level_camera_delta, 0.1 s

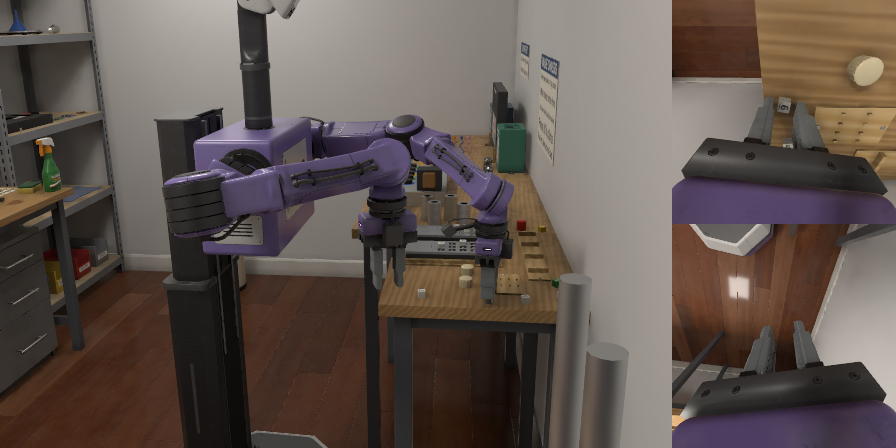R 79 447 1141, 0 100 0, 98 0 19, 28. L 307 560 1350, 0 100 0, 34 0 94, 28. Base. Camera 589, -1 29 96, 100 3 0

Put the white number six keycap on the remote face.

R500500500 L500505500500500500500 B500500500
